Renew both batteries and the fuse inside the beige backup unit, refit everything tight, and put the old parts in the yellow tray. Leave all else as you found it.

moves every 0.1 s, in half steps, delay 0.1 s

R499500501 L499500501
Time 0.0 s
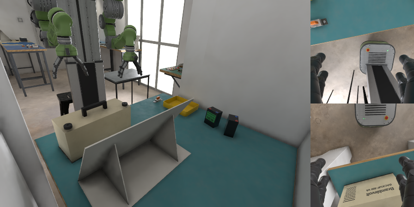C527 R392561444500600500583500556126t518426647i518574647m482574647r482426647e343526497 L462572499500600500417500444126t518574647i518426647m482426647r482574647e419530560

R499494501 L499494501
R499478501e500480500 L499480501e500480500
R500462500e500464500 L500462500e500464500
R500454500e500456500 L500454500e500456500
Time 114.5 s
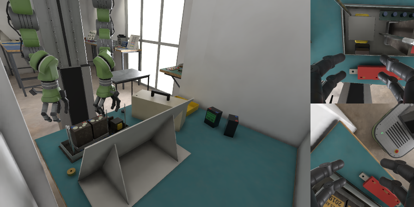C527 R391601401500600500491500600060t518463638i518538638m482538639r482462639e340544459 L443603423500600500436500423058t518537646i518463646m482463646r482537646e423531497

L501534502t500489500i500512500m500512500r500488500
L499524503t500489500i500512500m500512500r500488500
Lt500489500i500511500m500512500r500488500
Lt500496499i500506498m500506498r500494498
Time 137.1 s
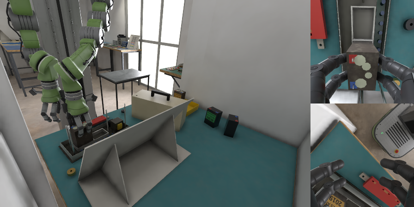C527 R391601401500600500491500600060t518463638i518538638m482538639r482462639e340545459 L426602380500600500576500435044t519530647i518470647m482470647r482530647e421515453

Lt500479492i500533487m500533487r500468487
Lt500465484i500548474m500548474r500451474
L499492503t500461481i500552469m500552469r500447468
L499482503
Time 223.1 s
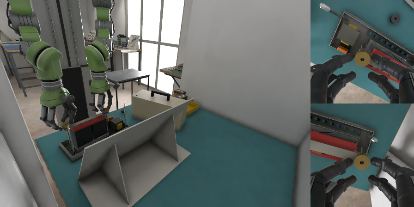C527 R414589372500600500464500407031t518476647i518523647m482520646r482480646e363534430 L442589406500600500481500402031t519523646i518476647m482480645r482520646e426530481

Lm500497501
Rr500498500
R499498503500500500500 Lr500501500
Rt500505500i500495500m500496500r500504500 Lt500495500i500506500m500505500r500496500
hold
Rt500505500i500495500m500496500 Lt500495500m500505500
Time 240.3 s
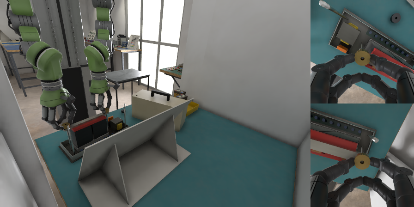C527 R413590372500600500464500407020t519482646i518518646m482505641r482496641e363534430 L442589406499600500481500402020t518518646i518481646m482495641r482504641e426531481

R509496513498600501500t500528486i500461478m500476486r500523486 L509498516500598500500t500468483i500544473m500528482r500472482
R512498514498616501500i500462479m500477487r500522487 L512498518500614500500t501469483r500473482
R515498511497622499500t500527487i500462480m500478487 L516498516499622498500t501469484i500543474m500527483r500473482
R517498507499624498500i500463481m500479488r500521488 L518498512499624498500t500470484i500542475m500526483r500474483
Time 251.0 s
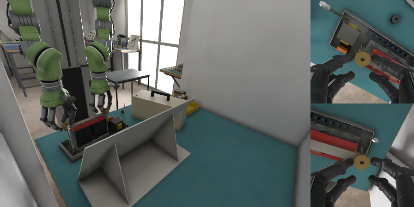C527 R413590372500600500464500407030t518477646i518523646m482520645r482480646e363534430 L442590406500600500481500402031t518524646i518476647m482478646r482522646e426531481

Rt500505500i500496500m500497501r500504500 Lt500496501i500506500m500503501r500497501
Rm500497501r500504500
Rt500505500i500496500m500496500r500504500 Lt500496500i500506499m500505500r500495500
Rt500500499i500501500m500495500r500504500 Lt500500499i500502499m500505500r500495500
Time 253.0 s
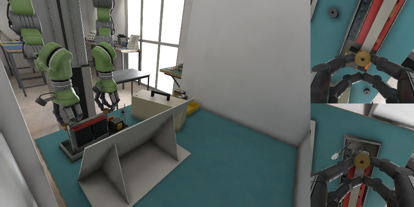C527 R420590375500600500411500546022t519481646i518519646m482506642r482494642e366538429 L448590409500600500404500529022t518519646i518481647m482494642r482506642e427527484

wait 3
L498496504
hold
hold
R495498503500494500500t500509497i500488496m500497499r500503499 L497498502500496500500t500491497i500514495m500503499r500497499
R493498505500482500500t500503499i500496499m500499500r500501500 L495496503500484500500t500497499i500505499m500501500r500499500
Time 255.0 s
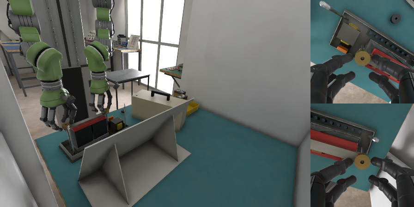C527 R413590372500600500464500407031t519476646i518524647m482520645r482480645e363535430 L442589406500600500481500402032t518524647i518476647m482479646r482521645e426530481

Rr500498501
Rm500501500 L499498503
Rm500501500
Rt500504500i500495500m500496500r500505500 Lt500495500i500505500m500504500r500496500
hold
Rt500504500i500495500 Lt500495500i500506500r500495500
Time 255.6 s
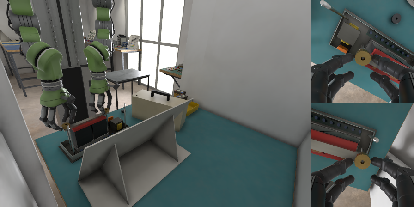C527 R413590372500600500464500407029t519477646i518523647m482523646r482478646e363535430 L442590406500600500481500402030t518523647i518477647m482477646r482523646e426530481

Rt500504500i500501500m500496500r500505500 Lt501500500i500502500m500504500r500495500
Rt500499500i500499499m500498500r500501500 Li500501499m500504500
Rt500504498i500492497m500494498r500506498 Lr500497500
Rt500508497i500484495m500489496r500511496 Lt500493498i500508497m500504498r500495498
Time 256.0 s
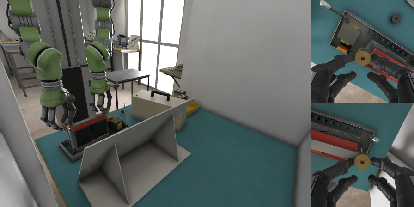C527 R413590372500600500463500407026t519480647i518522647m482518646r482483646e363535431 L442589406500600500481500402026t519521647i518480647m482482646r482517646e426530481

Rt500511496i500481494m500486494r500514494 Lt499489497i500514496m500509497r500490496
Lt499486495i500519494m500513494r500486494
Rt500512496i500482494r500506497
R503498505500524500500m500496499 L502498506500524500500t500487495i500519493m500507497
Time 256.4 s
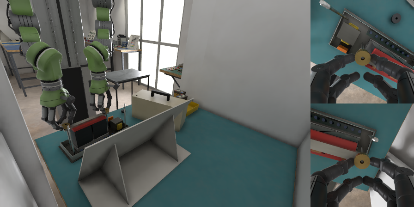C527 R413590372500600500463500407022t519481646i518519646m482507642r482494642e363535431 L442590406500600500481500402023t518519647i518481647m482491643r482508643e426530481

R508498512500568500500 L505498511500568500500
R512498514498602501500t500511496 L509498516500602500500
R515498514498618501500 L511498516498618501500
R517498510498620501500 L515498514500620500500
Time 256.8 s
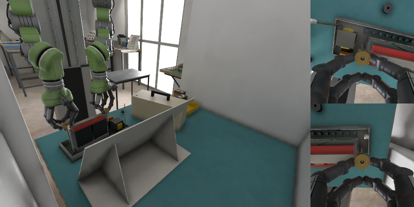C527 R414590374500600500429500429022t518481646i518519646m482507642r482494642e363536431 L443590407500600500443500418022t518519646i518481647m482493642r482506642e426529483

R518500505499618498500 L517498510500618500500
R514498503499590498500 L513498505500590500500
R506498501500546500500 L505498504500546500500
Lt500489497i500516495m500502500r500498500
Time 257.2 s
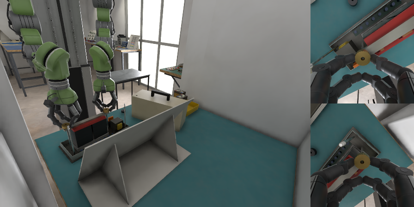C527 R418590375500600500400500500022t518481646i518519646m482507642r482494642e365538430 L446590409500600500402500482022t519519647i518481647m482493642r482506642e427528484

Lt500490496i500514495m500500501r500499500
L498500501t500489496i500516494m500502499r500498499
L498500501t500488495i500518493m500504498r500496498
R499498498498512501500t501518493i499474489m500488494r500512494 L501498502500514500500t499481492i500527488m500513493r500487493
R503498498498534501500t501523489i499467483m500481489r500519489 L504498502500536500500t499476489i500534483m500520489r500480489
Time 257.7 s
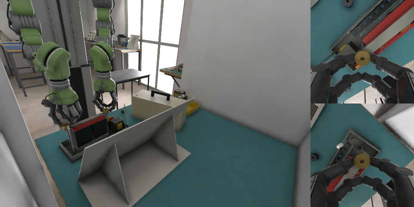C527 R418590375500600501400500506021t518481646i518519646m482507642r482494642e365538430 L446590409500600500401500488022t519519647i518481647m482493643r482506642e427527484

R506498498499552498500t501524489i499467483m500481489r500520489 L507498500500552500500i501535482m500520489r500481489
R505498497499558498500t501525489i499466483m500480489r500520489 L507498500500558500500t500475488i501536481r500480488
R502498496498546501500i499466483 L506498501497546499500m500520489r500480489
R501498497498524501500t501524489i499467483 L503498501497524499500
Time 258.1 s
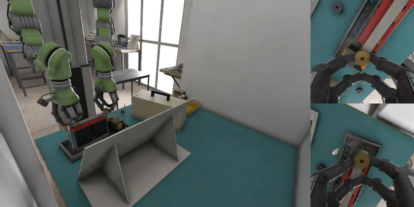C527 R420590375500600500407500537020t518482646i518518646m482506642r482495642e366539430 L448590409500600500402500519021t519518646i518481647m482494642r482505642e427526484

L498498501500506500500
R496498501 L498498501
hold
Rt500513495i499482493m500490495r500510495 Lt499487495i500519493m500511495r500490495
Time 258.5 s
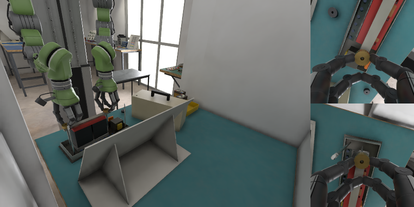C527 R420590375500600500411500546020t518482646i518518646m482505642r482495642e366539429 L448590409500600500404500529021t519518646i518481647m482494642r482504642e427526484

Rt500501500i500499500m500499500r500501500 L498496501t500499500i500500501m500501500r500499500
R496496501t500499500i500501500m500501500r500499500 Lt500501500i500499500m500499500r500501500
Rt500499500i500502500m500501500r500499500 L498496501t500501500i500499500m500499500r500501500
R498488501t500499499m500502499r500498499 L498488501t500502499i500499499m500498499r500502499
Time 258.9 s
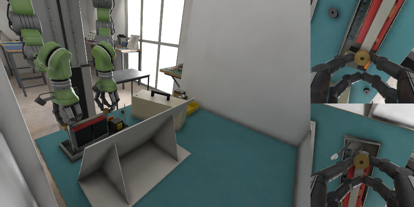C527 R420589374500600500411500546025t518479647i518520647m482507643r482493643e366539429 L448589409500600500404500529025t519520647i518479648m482492643r482506643e427526484

R499476503t500499500i500502500m500502500r500498500 L499476503500498500500t500502499i500498499
R499454503t500492499i500508500m500514502r500486502 L511460509500488500500t500508500i500493499m500487502r500514502
R498426504t500486500i500513500m500522504r500478504 L531448520500474500500t499513501i500488500m500479504r500522504
R489428520500504500500t500483500i500517500m500526504r500473504 L558448535500458500500i500489500m500479504r500523504
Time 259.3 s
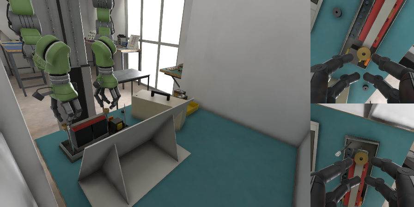C527 R420583374500600500411500546034t518474646i518524647m482515644r482486643e367537429 L450583410500600500403500523034t519525646i518475647m482486644r482513643e427525484

R468460549500510500500i500513500m500520502r500479502 L588464551500444500500m500485502
R452508572501514502500m500512501r500487501 L607478560500434500500r500508501
R445550579501514502500t500499500m500506500 L611482562500430500500m500496500r500504500
R444576580501516502500m500503500r500497500 L611484562502430499500
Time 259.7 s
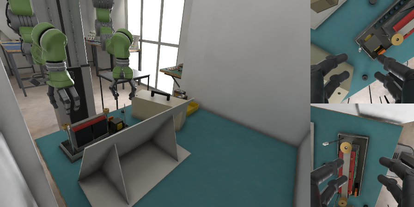C527 R413578384500600499415501553063t518460646i518539647m482538647r482462647e361536435 L468576420500600499402500482052t518534647i518466647m482468647r482532647e432523488

R442582579501516502500i500501500 L612484561502432499500
R445578575501516502500 L612482561502432499500
R450572568500514500500 L612482561502432499500
R461558556502512499500 L606484558502434499500
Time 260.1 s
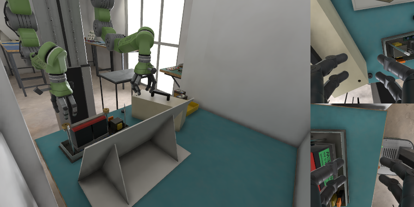C527 R401594400499600500421500562063t518460646i518540647m482539647r482460647e346543449 L492573433500600499422499437052t518534647i518466647m482466647r482534646e440522491

R473538538 L596486555502440499500
R485520520500504500500 L578486543502452499500
R492508510 L552490530501468497500
L527494515501482497500
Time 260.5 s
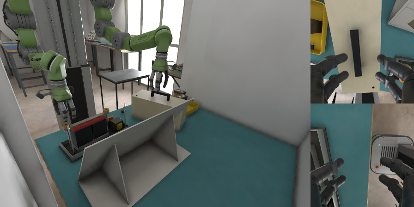C527 R397602407500600500425500566063t518460646i518540647m482539647r482460647e338543456 L510570443499600500452500412052t518534647i518466647m482466647r482534646e450520491

hold
hold
L496498501500500500500
hold
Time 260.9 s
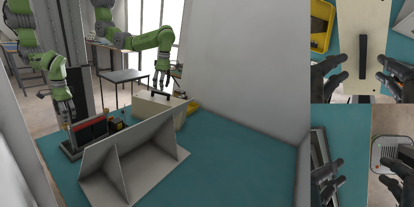C527 R396602407500600500425500566063t518460646i518540647m482539647r482460647e337543457 L513570444500600500457500410052t518534647i518466647m482466647r482534646e452520491

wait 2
L498500501
R499500498
L497500499
hold
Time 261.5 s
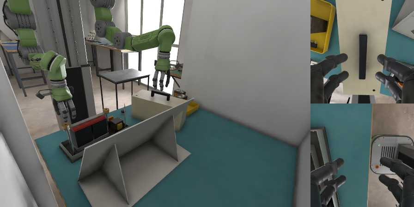C527 R396602407500600500425500566063t518460646i518540647m482539647r482460647e337543456 L513570444500600500457500410052t518534647i518466647m482466647r482534646e452520491

hold
hold
L498508501t500493499i500506500m500505500r500495500
L499518503t500488499i500511500m500511500r500489500
L499530503t500487500i500512500m500512500r500488500
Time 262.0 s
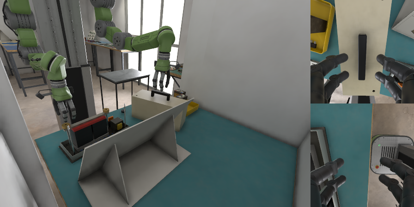C527 R396602407500600500425500566063t518460646i518540647m482539647r482460647e338543456 L512571444500600500457500410046t518531647i518468647m482468647r482532646e452520491

L498536501t500488500i500512500m500512500r500488500
L498534501t500488500i500512500m500512500r500488500
L498522501t500495500i500511500m500511500r500489500
L498510501t500498500i500506500m500505500r500495500
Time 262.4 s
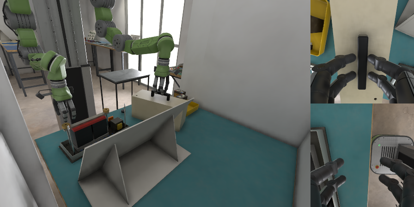C527 R397602407500600500425500566063t518460646i518540647m482539647r482460647e338543456 L513578444499600500457500410017t518515647i518483647m482483647r482517647e452523491

Lt500498499i500502499m500501499r500499499
Lt500484493i500521490m500520490r500480490
Lt500472485i500538477m500537477r500462477
Lt500463476i500548463m500548464r500452464
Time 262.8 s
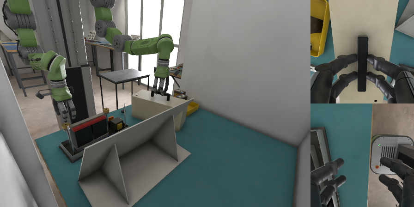C527 R396602407500600500425500566063t518460646i518540647m482539647r482460647e338543456 L513579444500600500457500410013t518514646i518486646m482486646r482514646e452523491

L498492501
L499478503r500454465
L498452501
L498426501
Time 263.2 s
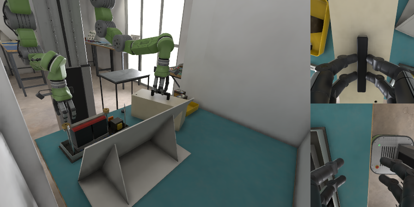C527 R397602407500600500425500566063t518460646i518540647m482539647r482460647e338543456 L513577444500600500457500410011t518513646i518486646m482486645r482513645e452523491

L498400501
L497384499
L490380490500496500500
Re503500498 L482386478500490500500e505426482
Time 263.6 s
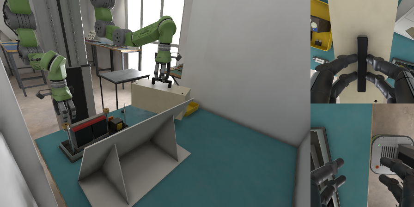C527 R397602407500600500425500566063t518460646i518540647m482539647r482460647e338543456 L512557444500600500457500410011t518513646i518486646m482486645r482513645e453515491

Re502502499 L468402457500478500500e497422475
Re502504499 L454420437500470500500e492426467
L443446420501462502500e489446459
Re502500499 L435464413500458500500e487460456
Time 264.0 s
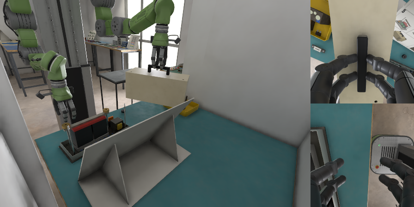C527 R397602407500600500425500566063t518460646i518540647m482539647r482460647e338544456 L505540434500600500473500404011t518513646i518486646m482486645r482513645e452501486

L430476412500456500500e485476454
L426480417498456501500e481486455
L421480424498454501500e478488457
L413480431499454498500e472486463
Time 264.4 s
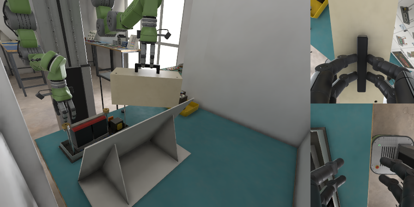C527 R397602406500600500425500566063t518460646i518540647m482539647r482460647e338544456 L491536416500600500505500400011t518513646i518486646m482486645r482513645e448495477

L406482441499454498500e467488469
L400482450498454501500e463492475
Re502502499 L397482459498454501500e459490482
L394482466498454501500e459492487
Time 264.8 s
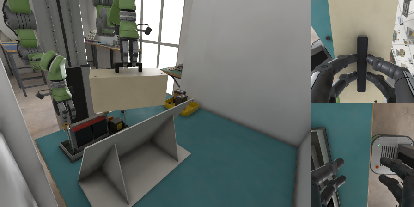C527 R396602406500600500425500566063t518460646i518540647m482539647r482460647e337543456 L472533403500600500538500407011t518513646i518486646m482486645r482513645e441493470

Re502504499 L393484475498454501500e455490492
L390486478498456501500e455494492
L394498483500458500500e458500492
Re502496499 L404516484501462502500e461508493
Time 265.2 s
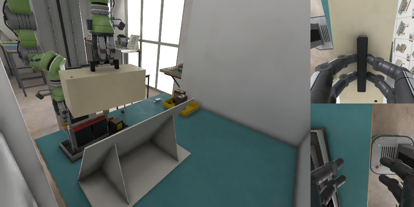C527 R396602406500600500425500566063t518460646i518540647m482539647r482460647e338544456 L449531397501600500565499424011t518513646i518486646m482486645r482513645e432492469

L437554490499474503500e476528500
Re500496500 L473590497498488501500
L497610502
L502608503i500548463
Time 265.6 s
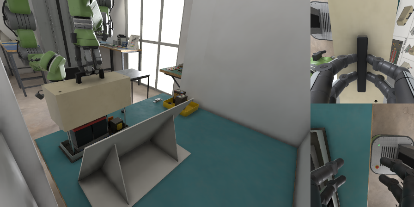C527 R396602406500600500425500566063t518460646i518540647m482539647r482460647e338544456 L438545394501600500576500435011t518513646i518486646m482486645r482513645e426498468

L503608505
L501602504
L501576504
L501548504
